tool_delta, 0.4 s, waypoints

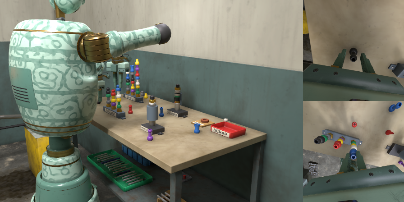R -177 323 1573, -1 100 -2, 90 0 -43, 18. L -336 467 1854, -1 100 -1, 57 0 -82, 44. Base. Camera 1347, 0 25 97, 100 1 0

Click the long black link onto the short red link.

R500501503499499500526 L500500500500500501456 B500500500
